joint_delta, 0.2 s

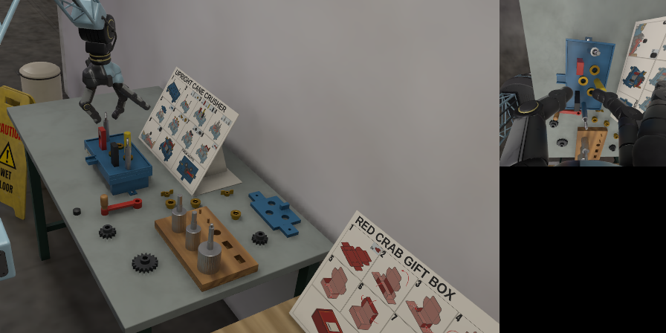R joints -50 49 -2 85 0 44 47, 584 577 212, 6 1 -100, 100 4 6, 34, tips 0 -30 176, 30 123 158, 0 28 178, -30 124 158. Torso joints 596. Base. Camera 86 -879 973, 51 69 -52, 83 -54 10

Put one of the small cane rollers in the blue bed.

R539465511564490468439499t500501500i500501499m500501500r500501499 B500500500
